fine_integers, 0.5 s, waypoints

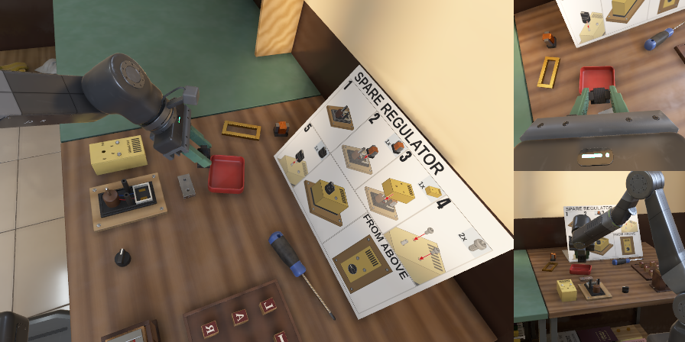R 336 -549 843, -14 -59 -79, -97 23 0, 37. Camera -70 -470 1363, 52 -27 -81, -30 -95 12
33612,-54863,84316,16032,-20139,5411,3712

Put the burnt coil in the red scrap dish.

33944,-57743,83924,15318,-20505,5244,43
